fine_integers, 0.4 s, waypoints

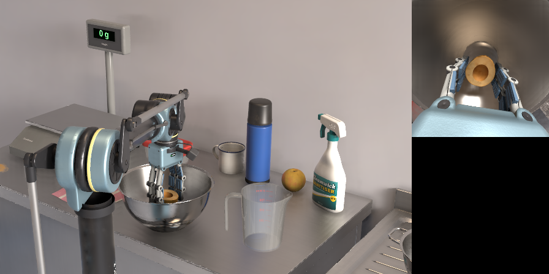R 719 214 81, 0 0 -100, -100 10 0, 61. Camera -567 -856 907, 75 55 -36, 59 -81 1
71883,21391,8146,21085,-23284,-67,6106

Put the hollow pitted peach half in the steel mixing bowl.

71998,21329,4788,21090,-23289,55,5909
